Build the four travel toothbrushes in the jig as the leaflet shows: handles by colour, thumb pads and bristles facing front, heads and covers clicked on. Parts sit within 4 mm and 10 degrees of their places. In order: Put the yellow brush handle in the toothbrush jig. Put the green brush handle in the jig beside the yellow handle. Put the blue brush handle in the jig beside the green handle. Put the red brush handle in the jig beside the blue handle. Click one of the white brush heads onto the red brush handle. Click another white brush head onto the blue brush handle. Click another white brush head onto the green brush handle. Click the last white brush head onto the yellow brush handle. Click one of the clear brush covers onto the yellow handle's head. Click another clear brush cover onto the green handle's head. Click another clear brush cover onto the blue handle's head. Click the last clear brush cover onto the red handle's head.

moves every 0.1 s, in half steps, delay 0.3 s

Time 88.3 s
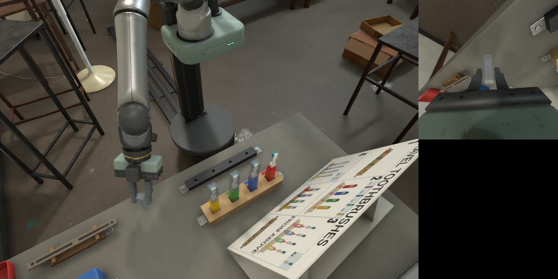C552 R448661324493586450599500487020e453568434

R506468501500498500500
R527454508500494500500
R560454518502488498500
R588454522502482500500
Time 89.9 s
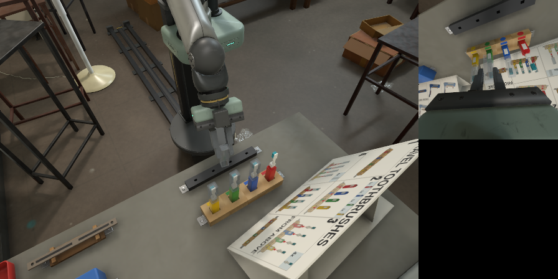C552 R507631341514587452596500529021e468545447

R583468501500482500500
R563478486500486498500
R538490476500490498500
R520496477
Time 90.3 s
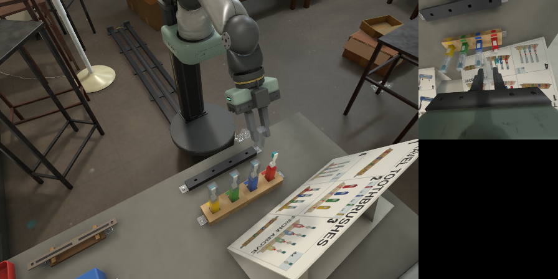C552 R531622345522587455589501545021e476544447

hold
hold
hold
hold
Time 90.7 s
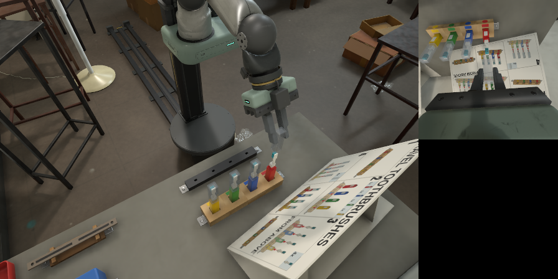C552 R536620341525587457587500549021e478548444

R500506500
R498512500
R500520498
R500528500
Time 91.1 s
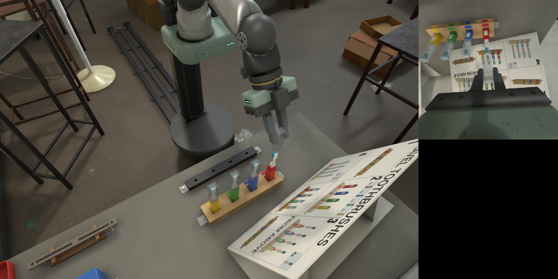C552 R536621341525586456587500549021e479548443

R500542500
R500550500
R500554500e498520486
R500550500e498518486
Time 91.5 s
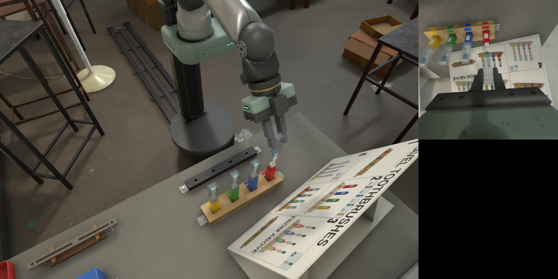C552 R536627341525586456587500549021e479549442

R500540500e500514488
R502528502
R500522502
R498522500
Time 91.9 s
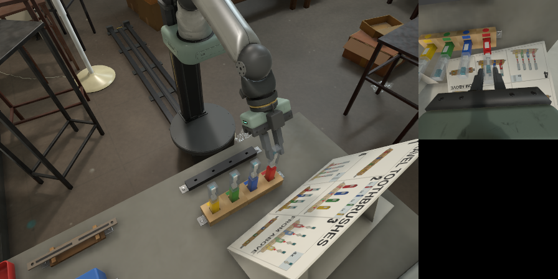C552 R536638341525587456587500549021e479553439

hold
hold
R500508500
R500504500
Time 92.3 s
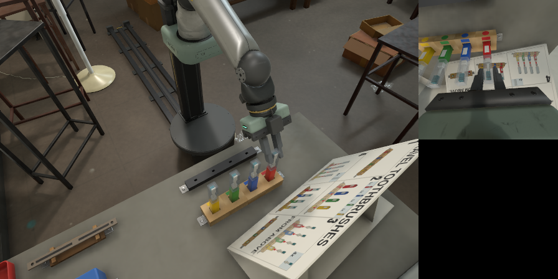C552 R536640341525586456587500549021e479554439

R500498500
R500494500
R500492500
hold
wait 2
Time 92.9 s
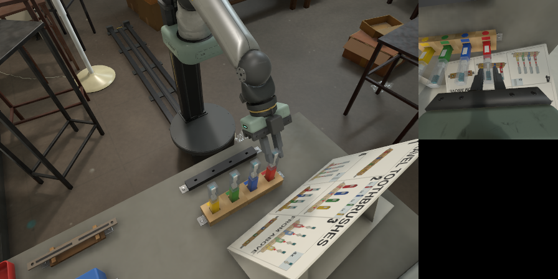C552 R536639341525586456587500549021e479554439

R500504500
R500506500500500500519
R500506500
hold
hold
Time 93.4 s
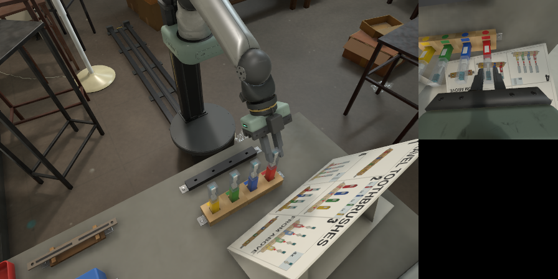C552 R536640341525586456587500549021e479554439

R498498502
R495492507
R492482515
R485468528
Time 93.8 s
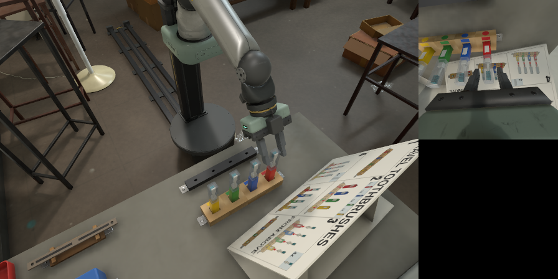C552 R536640341525586456587500549040e479554439

R477458541
R472452550
R471452554
R468454558
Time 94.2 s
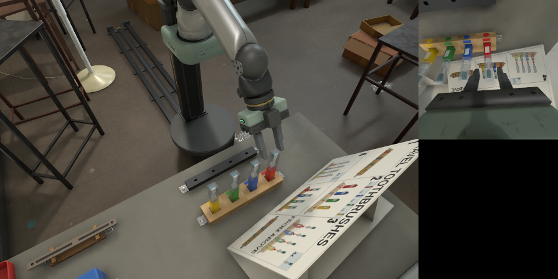C552 R533635346525586456587500549040e476546445

R466456559
R469460554
R477466543
R485478530
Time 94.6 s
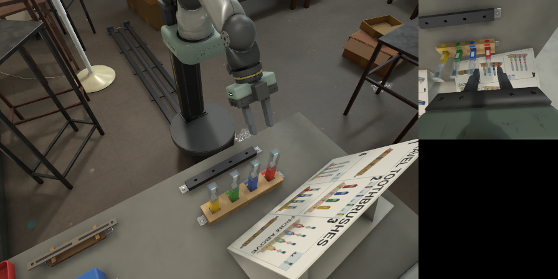C552 R526625358525586456587500549040e470535457

R489486518
hold
hold
hold
